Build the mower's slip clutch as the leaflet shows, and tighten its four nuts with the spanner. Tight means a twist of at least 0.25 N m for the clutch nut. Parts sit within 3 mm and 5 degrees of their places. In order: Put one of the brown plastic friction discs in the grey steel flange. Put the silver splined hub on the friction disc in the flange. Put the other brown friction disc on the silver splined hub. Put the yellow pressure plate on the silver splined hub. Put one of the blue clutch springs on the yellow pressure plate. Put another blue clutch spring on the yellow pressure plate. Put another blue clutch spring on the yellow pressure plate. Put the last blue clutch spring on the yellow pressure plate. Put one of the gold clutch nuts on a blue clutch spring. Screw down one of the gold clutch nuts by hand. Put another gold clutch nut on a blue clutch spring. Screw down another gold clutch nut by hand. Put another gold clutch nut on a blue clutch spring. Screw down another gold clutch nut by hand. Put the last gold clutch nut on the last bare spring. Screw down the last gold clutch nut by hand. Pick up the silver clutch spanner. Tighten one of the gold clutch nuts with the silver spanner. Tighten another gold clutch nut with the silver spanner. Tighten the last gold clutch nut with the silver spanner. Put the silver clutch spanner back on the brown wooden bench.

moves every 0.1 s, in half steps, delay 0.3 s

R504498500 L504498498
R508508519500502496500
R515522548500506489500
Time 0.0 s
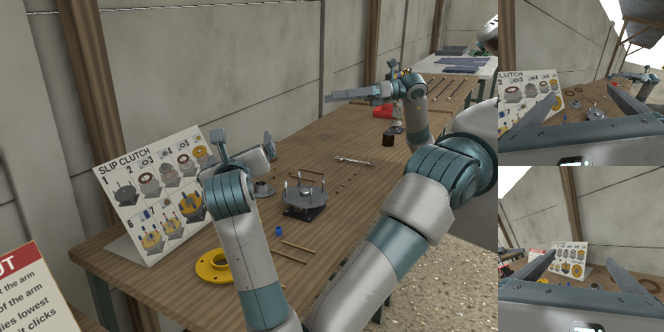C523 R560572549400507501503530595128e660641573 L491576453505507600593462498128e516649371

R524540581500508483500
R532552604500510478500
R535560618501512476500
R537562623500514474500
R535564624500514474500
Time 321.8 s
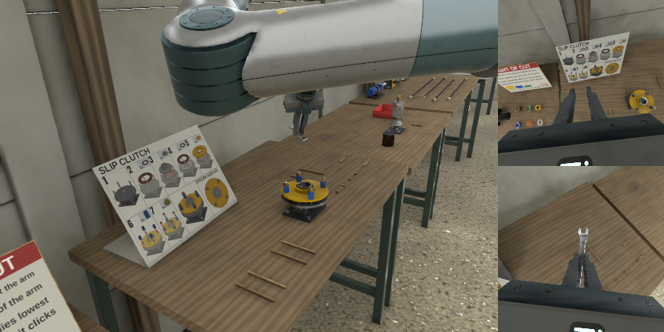C523 R541610586492588547598500518013e630532563 L471544456461588528558500582028e491514358

hold
hold
hold
hold
R503498497
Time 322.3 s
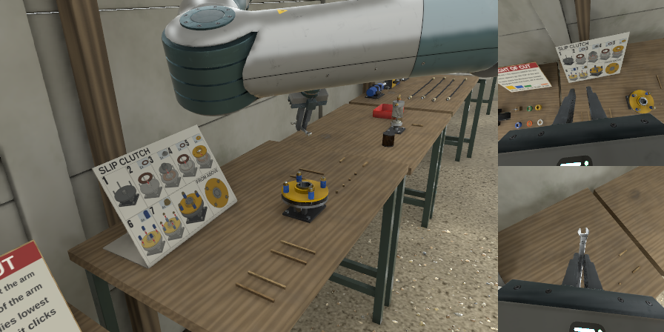C523 R543610591490587547598500521013e634531565 L471544456461588527558500582028e491514358

R502498496
hold
hold
hold
hold
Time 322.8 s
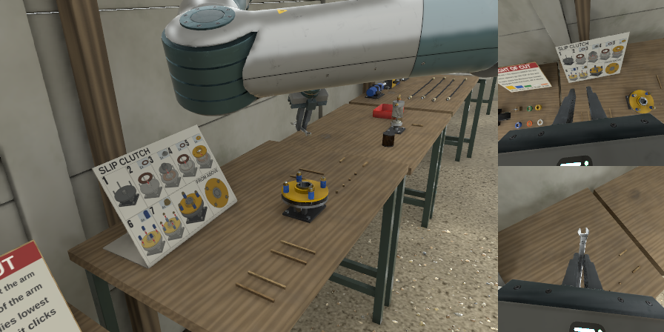C523 R543610591490587547598500521013e633531565 L471544456461588527558500582028e490514358

R518496540499492498500
R535496583499486498500
R549496619498480501500
R553498626498480501500e555486518
R554500627501478502500
R553500626501478502500
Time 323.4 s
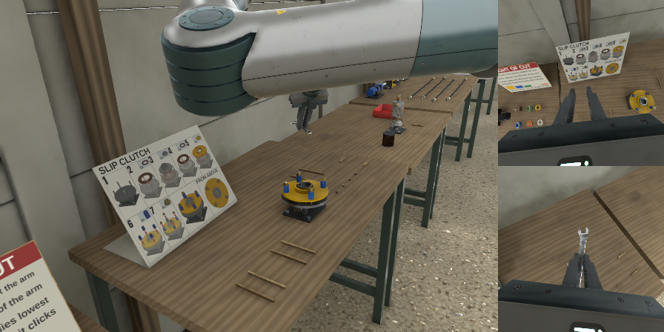C523 R545610596489588547597499525013e636531566 L471544456461588528558500582028e490514358

R553500623501478502500
R556502620501478502500
R562508615503476500500
R571516607503474500500
R583534581503470500500
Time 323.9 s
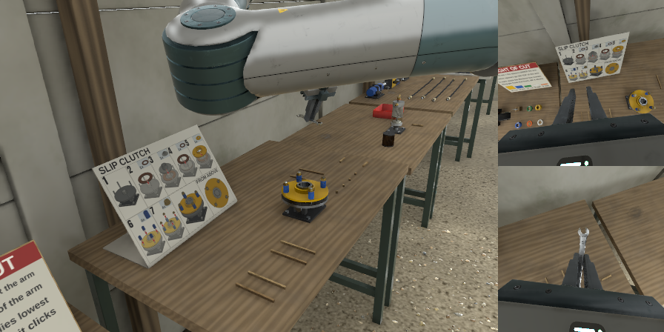C523 R557610626480588543591500541013e649529569 L471544456461588527558500582028e491514358

R596550550501466502500
R598564503500468500500
R595570466500470500500
R583574431500474500500
R577574415500476500500e593510494
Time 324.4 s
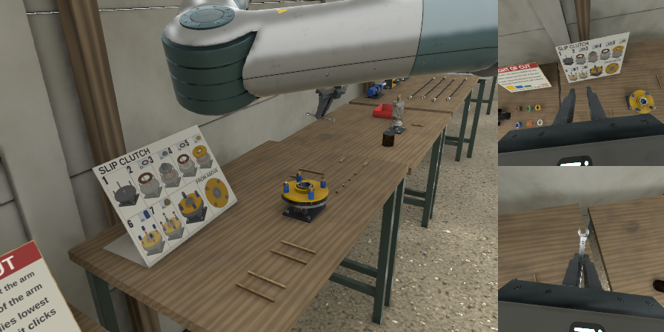C523 R572616644472588539582500558013e657531570 L471544456461588527558500582028e491514358

R571572405500478500500
R570572403500478500500
R565570407499480498500
R557568416498480501500
R541570438
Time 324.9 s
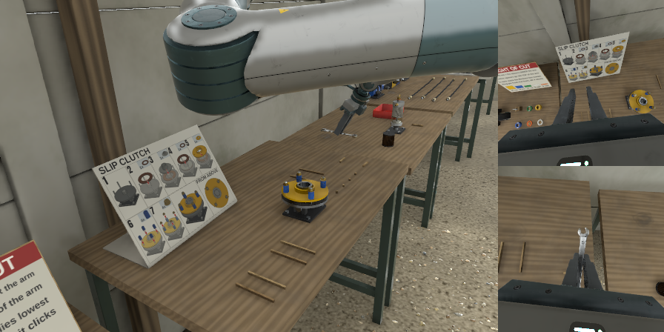C523 R591634631465588533568500574013e682535569 L471544456461588527558500582028e491514358

R529572460
R513562478499498498500
R505548490
R502532496
R502522496
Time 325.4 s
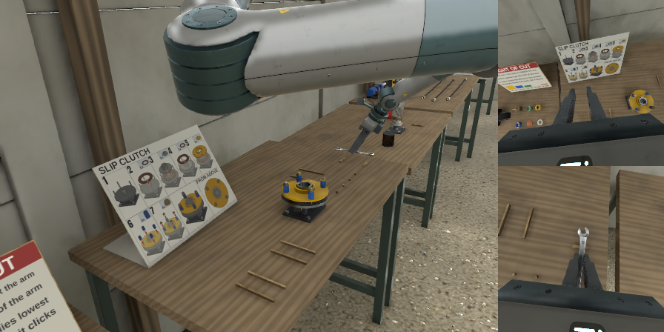C523 R601650617461588529560500580013e688540566 L471544456461588527558501582028e490514358

R500510497
R500502497501500502500
hold
hold
hold
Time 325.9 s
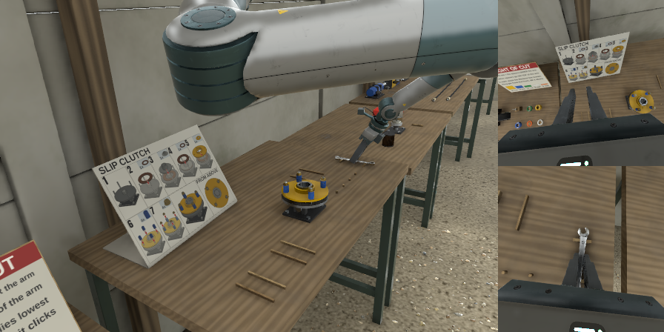C523 R601656616462588528559500580013e686543566 L471544456461588527558501582028e490514358

R500498497500500500517
hold
hold
hold
hold
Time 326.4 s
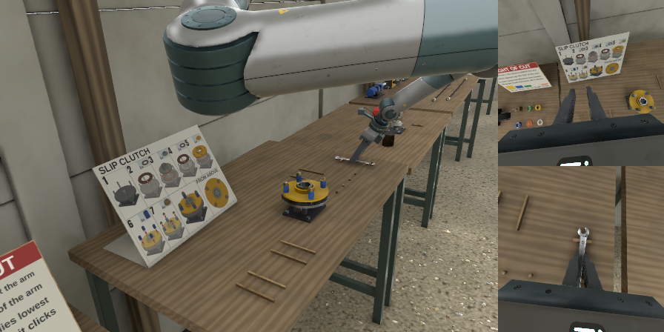C523 R601656616461588528559500580026e686543565 L471544456461588527558500582028e490514358

hold
hold
hold
R500496497
hold
R499496496
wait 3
R502472496
R503446495e515468508
R511422491
R523416480
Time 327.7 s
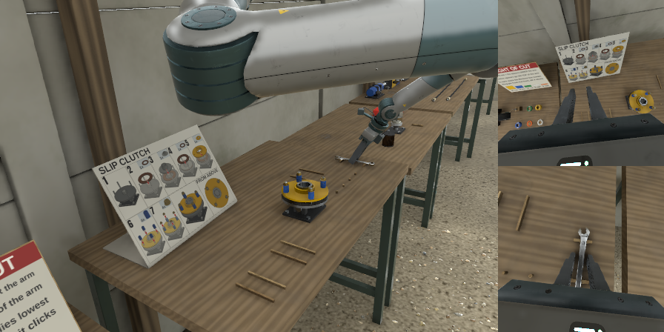C523 R601656616461588528559500581030e686543566 L471544456461588527558501582028e490514358

R544414468
R558418458
R560432456
R548450464
R529470478
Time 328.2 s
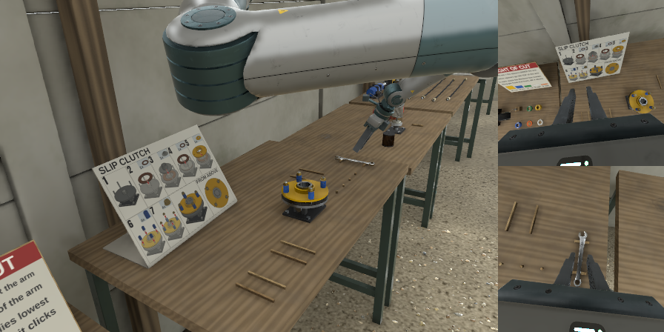C523 R606641613461588529560500580030e695534566 L471544456461588527558500582028e490514358

hold
hold
hold
hold
hold
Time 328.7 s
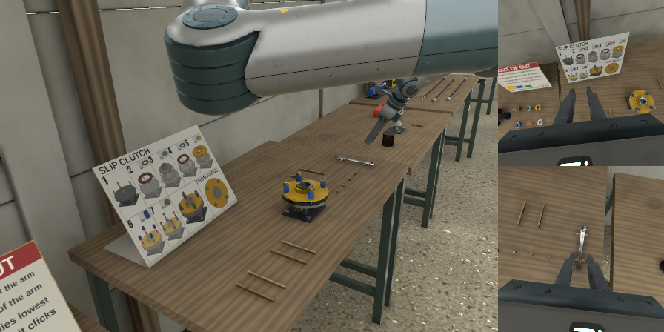C523 R613632608461588528559500580030e707527564 L471544456461588527558500582028e490514358

hold
hold
hold
R500498497
hold
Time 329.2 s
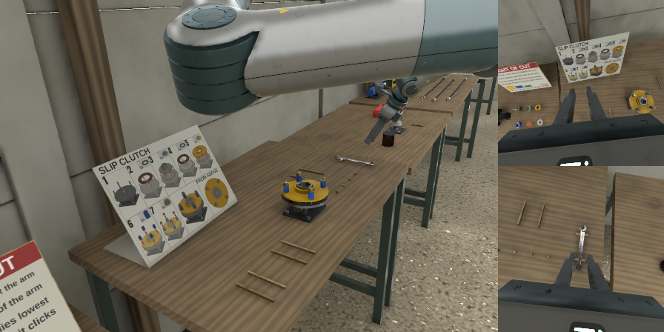C523 R613632608461588528559500580030e707527564 L471544456461588527558501582028e490514358

hold
hold
hold
hold
hold
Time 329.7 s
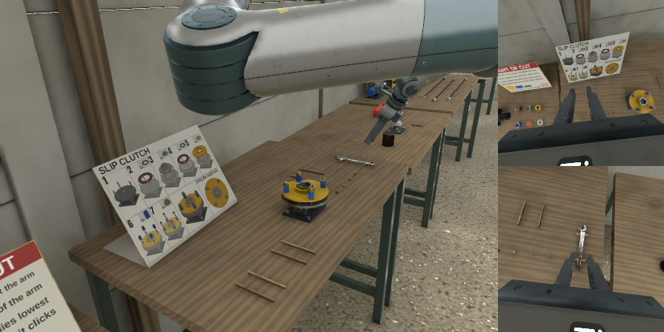C523 R613633608461588528559500580030e707527564 L471544456461588527558501582028e490514358

hold
hold
hold
hold
hold
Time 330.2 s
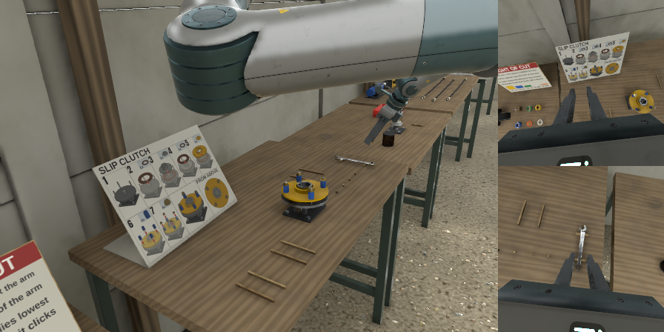C523 R613633607461588528559500580030e707527564 L471544456461588527558501582028e490514358

done
